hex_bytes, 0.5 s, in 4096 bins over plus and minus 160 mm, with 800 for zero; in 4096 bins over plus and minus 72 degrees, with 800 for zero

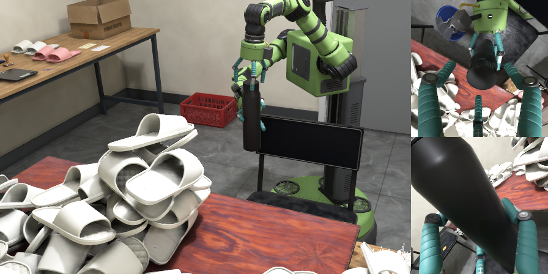R 140 627 1434, 11 0 -99, -99 0 -11, 86. L 121 507 1452, -11 99 2, 85 8 53, 92. Camera 826, -2 43 90, 100 6 0

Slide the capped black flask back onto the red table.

8008008008008008004B786B79C81A9B99E165119C
